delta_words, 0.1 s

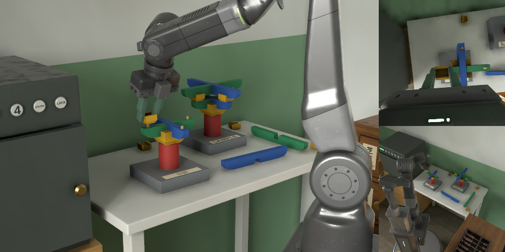R -104 349 1276, -22 93 30, 81 0 59, 32. Base. Camera 1310, 0 28 96, 100 1 0

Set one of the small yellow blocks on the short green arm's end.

R left 1 down 6 open 15 B500500500
